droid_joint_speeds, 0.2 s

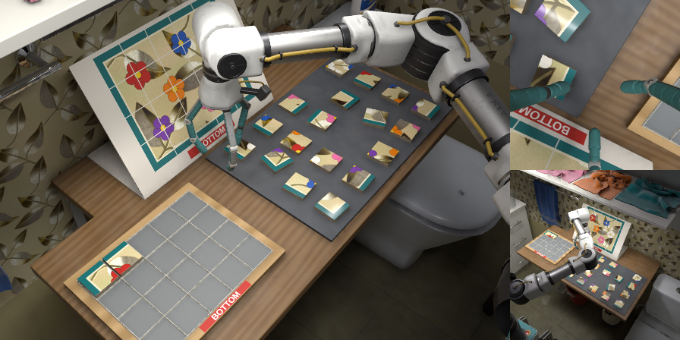R joints 113 40 -97 89 101 -93 -34, 678 -224 63, 0 0 -100, 12 99 0, 69, tips 0 -41 199, 36 21 199, -36 20 200. Torso joints 245. Base. Camera 204 388 859, 36 -56 -74, -84 -55 1

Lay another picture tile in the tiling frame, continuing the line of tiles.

[0.00, 0.41, -0.07, -0.09, -0.08, -0.03, -0.50, 0.60, 0.000, 0.000, 0.000, 0.000, 0.000, 0.000, 0.000, 0.000, 0.000, 0.008, 0.000, 0.000, 0.00]
